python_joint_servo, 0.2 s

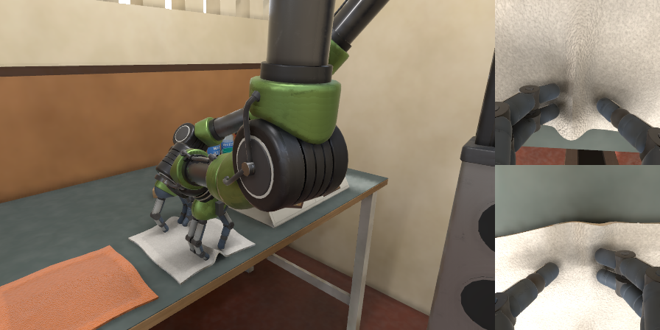R joints -22 32 34 45 -54 95, 575 49 18, 0 0 -100, -10 -100 0, 37, tips 0 -28 145, 12 26 146, -12 26 146. L joints -15 -4 84 41 -76 91, 406 64 18, 0 0 -100, -9 -100 0, 37, tips 0 28 145, 12 -26 146, -12 -25 146. Torso joints 773. Base. Camera -106 513 448, 63 -71 -31, -75 -66 0
right.servo_j([-0.389, 0.554, 0.596, 0.779, -0.941, 1.649])
right.gripper.move(0.037)
right.move_thumb(0.000, -0.028, 0.145)
right.move_index(0.012, 0.026, 0.146)
right.move_middle(-0.012, 0.026, 0.146)
left.servo_j([-0.256, -0.070, 1.466, 0.710, -1.329, 1.581])
left.gripper.move(0.037)
left.move_thumb(0.000, 0.028, 0.145)
left.move_index(0.012, -0.026, 0.146)
left.move_middle(-0.012, -0.025, 0.146)
torso.move(0.773)
base.move(0.000, 0.000, 0.000)

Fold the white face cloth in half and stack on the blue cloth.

right.servo_j([-0.388, 0.558, 0.581, 0.787, -0.936, 1.639])
right.gripper.move(0.026)
right.move_thumb(0.000, -0.020, 0.143)
right.move_index(0.012, 0.020, 0.145)
right.move_middle(-0.012, 0.021, 0.145)
left.servo_j([-0.254, -0.067, 1.453, 0.715, -1.325, 1.572])
left.gripper.move(0.039)
left.move_thumb(0.000, 0.027, 0.145)
left.move_index(0.012, -0.026, 0.147)
